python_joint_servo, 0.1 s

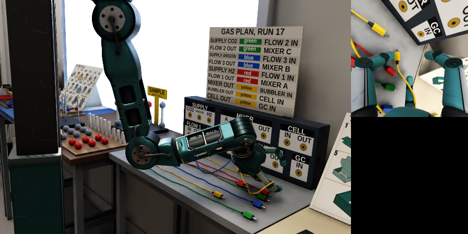R joints 22 6 105 43 -97 29, 547 -54 61, 81 4 -59, 35 -84 42, 76, tips 0 -46 152, 40 23 152, -41 24 152. Torso joints 725. Base. Camera -50 -882 456, 31 93 -22, 95 -31 3
arm.servo_j([0.379, 0.112, 1.833, 0.744, -1.692, 0.501])
arm.gripper.move(0.076)
arm.move_thumb(0.000, -0.046, 0.152)
arm.move_index(0.040, 0.023, 0.152)
arm.move_middle(-0.041, 0.024, 0.152)
torso.move(0.725)
base.move(0.000, 0.000, 0.000)

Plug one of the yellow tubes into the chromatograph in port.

arm.servo_j([0.361, 0.166, 1.807, 0.737, -1.744, 0.663])
arm.gripper.move(0.077)
arm.move_thumb(0.000, -0.048, 0.152)
arm.move_index(0.041, 0.023, 0.152)
arm.move_middle(-0.040, 0.023, 0.152)
